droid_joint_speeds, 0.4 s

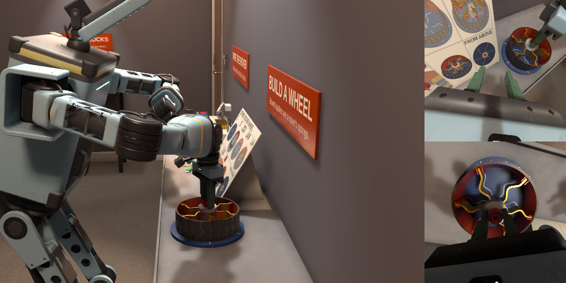R joints 100 37 -97 101 -99 80 -144, 473 -164 92, 0 0 -100, -49 87 0, 30. L joints 94 44 -97 135 -149 60 65, 423 61 158, 54 -46 -70, -64 -76 1, 44. Torso joints 467. Camera 496 -1443 630, -1 96 -27, 100 1 0

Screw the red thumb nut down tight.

[-0.08, 0.00, 0.09, -0.01, -0.04, 0.06, 2.07, 0.99, -0.01, 0.00, 0.00, -0.01, 0.00, -0.01, 0.00, 0.60, 0.002]
